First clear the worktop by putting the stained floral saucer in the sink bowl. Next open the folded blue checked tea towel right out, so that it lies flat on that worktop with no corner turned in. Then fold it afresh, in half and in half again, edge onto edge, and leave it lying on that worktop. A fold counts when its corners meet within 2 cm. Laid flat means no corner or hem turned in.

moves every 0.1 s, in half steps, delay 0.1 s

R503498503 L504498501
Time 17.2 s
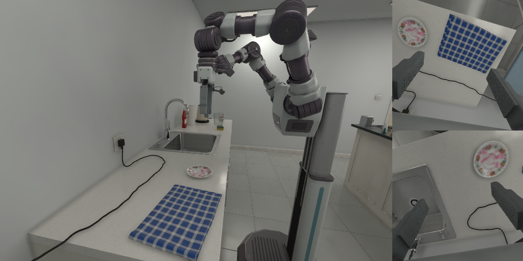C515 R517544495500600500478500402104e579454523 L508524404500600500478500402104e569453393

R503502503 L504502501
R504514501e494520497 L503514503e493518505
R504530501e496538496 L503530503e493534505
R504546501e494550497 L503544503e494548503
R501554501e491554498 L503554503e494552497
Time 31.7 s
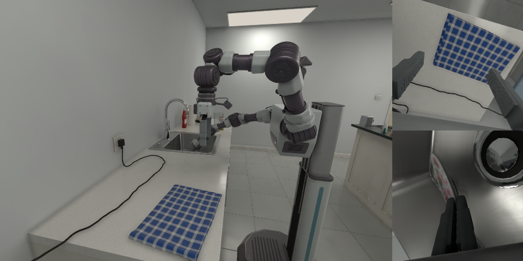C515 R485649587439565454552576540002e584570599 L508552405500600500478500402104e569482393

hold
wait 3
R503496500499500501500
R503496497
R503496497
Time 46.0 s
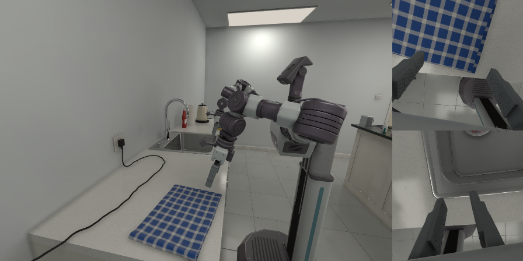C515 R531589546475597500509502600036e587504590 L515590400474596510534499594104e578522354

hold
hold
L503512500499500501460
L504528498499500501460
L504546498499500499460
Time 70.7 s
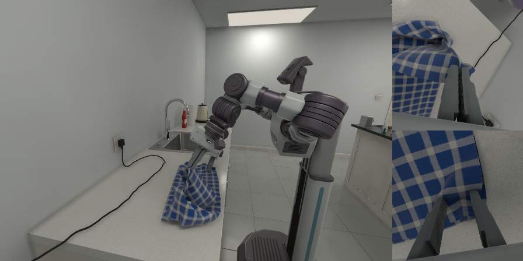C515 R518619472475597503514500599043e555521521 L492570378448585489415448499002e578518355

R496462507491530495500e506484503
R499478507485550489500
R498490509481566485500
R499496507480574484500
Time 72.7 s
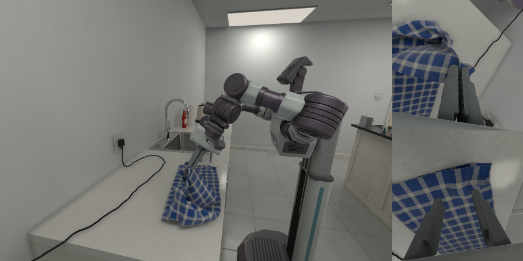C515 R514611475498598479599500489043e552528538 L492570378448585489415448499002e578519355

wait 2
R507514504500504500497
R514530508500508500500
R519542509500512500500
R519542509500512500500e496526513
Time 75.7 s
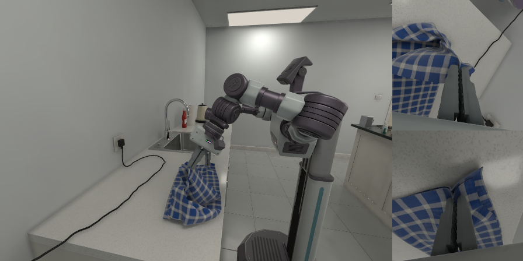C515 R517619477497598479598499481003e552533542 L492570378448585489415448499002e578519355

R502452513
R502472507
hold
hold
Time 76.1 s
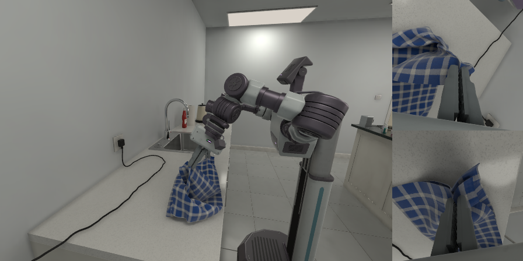C515 R517608480497598479598499481003e553527544 L492570378448585489415448499002e578519355

hold
hold
hold
hold
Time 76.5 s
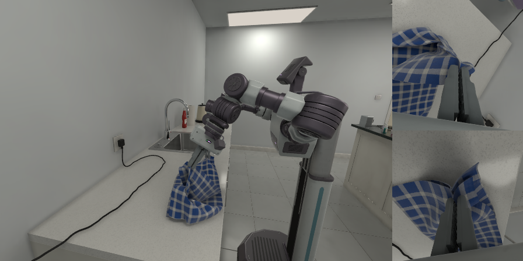C515 R517608480497598479598499481003e553527544 L492570378448585489415448499002e578519355

R503498503
hold
hold
hold
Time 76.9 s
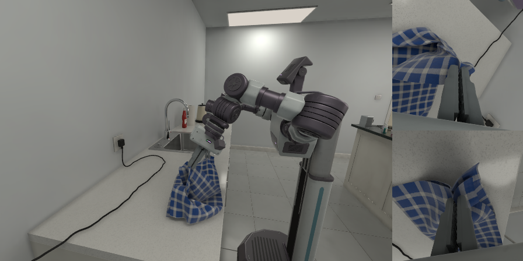C515 R517608480497598479598499481003e553527544 L492570378448585489415448499002e578519355

hold
hold
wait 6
R499478510500498508500 L497488503503494503500
R495454520502496515500 L492478503507486507500
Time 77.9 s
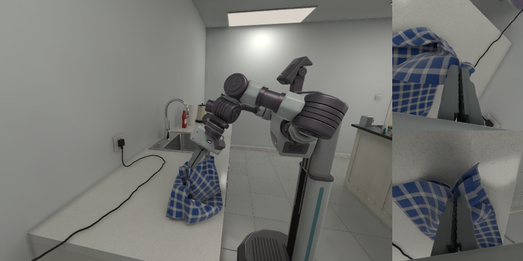C515 R517608480497598479598499481003e553527544 L492570378448585489415448499002e578519355

R489424533505494524500 L486466506513476512500
R488408540507492528500e529428527 L480458506516472515500
R482396543507490534500e544406529 L476452505519468515500
R482394543509490535500e548410528 L476452505520468516500
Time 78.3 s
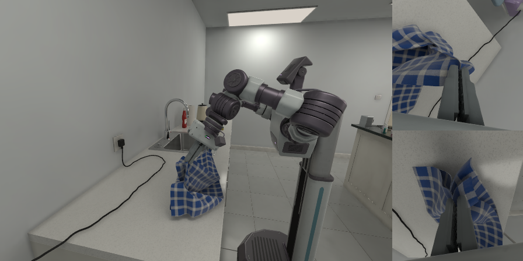C515 R514595485483597482598514485003e557517550 L489564378444582488420443484002e577517356

R481392545509490535500e549424529 L476452505520466516500
R483390545509490535500 L476452505519466518500
R483390545509490535500 L475452504518466516500
R483390545507490534500 L476452505519468518500
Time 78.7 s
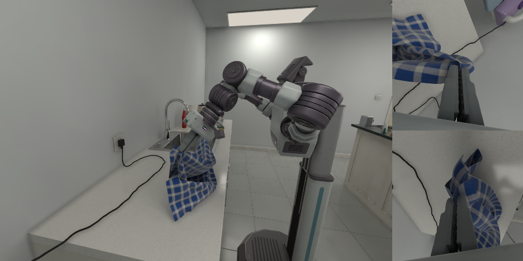C515 R511577492465592485594535492003e567501557 L484556379439578486431439461002e576512359

R482390543507490534500 L476450505520468516500
R482388543509492535500 L476450502522468517500e490472523
R481388542509494535500 L472440504524470522500
R476392541504496534500e546468526 L469432507526474524500
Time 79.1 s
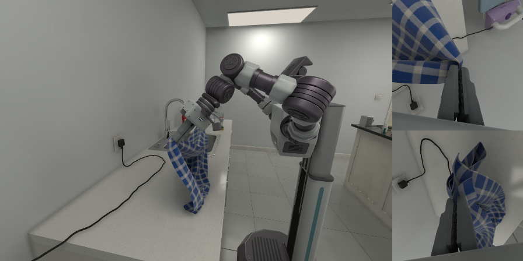C515 R506552502443581486581558502003e577492564 L478546379434573482451440437002e574508363

R468390538500500535500 L462416511531478531500
R463392537497504536500 L457404515536482538500
R461394537496508534500 L454396515537486542500
R459394536496508534500 L454394515540488542500
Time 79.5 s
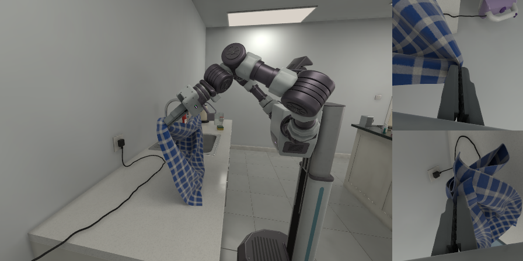C515 R500531509426565487566575503002e586487569 L470531381423562485474448419002e574505364

R459392536496508534500 L454390515539488544500
R461392537496508534500 L455390513539488544500
R463392537496508534500 L458390513537488542500
R465398535496508534500 L461396510536488541500
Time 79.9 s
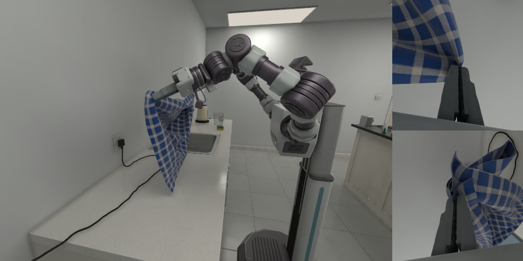C515 R491510516412547489547588497002e589485571 L460510384409540491495467406002e573507364

R470414530496506528500 L469410510531490537500
R478436524497506521500 L478434507524492527500
R491464513 L489462503513496515500
R500484506500502506500 L497484503
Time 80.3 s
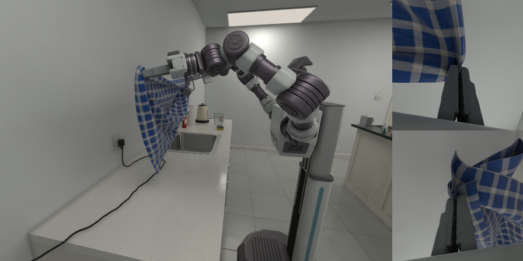C515 R484493522405530493530595493002e591485573 L453493385402520491507489401002e571507365

L504494501500500503500
hold
hold
hold
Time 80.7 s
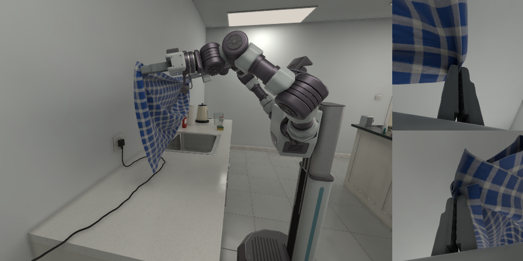C515 R484491522404527493528596493002e591485572 L453491385402517491508491401002e571507365

hold
hold
R504500501
hold
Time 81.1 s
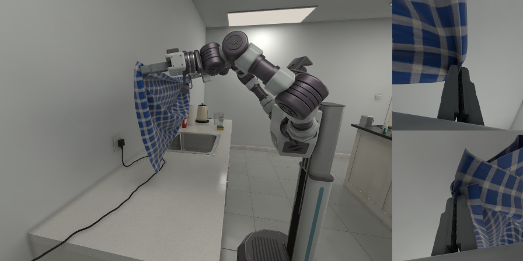C515 R484491522404528493528596493002e591485572 L453491385402517491508491401002e571507365

hold
hold
hold
hold
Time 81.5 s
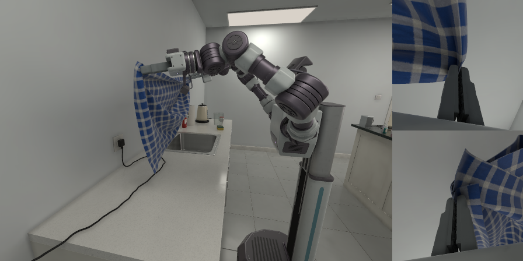C515 R484492522404528493528596493002e591485572 L453491385402517491508491401002e571507365

hold
hold
hold
hold
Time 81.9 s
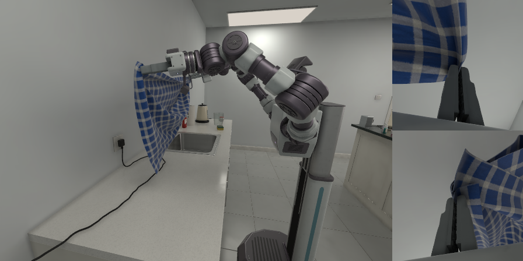C515 R484492522404528493528596493002e591485572 L453491385402517491508491401002e571507365

hold
hold
hold
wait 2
R482500508500500503500 L480498506500500503500
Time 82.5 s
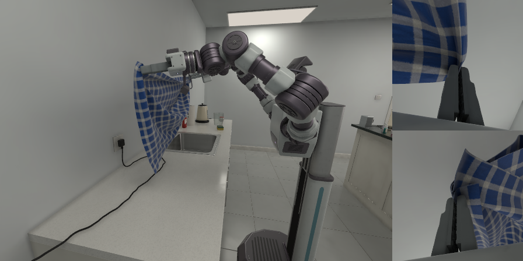C515 R484492522404528493528596493002e591485572 L453491385402517491508491401002e571507365

R454500515502502507500 L454500515500500506500
R420504522503502511500 L420504522499500510500
R399506524503504514500e450532478 L401506525499502513500e443502548
R394510527503504514500e446534473 L394510527498502514500e437504556
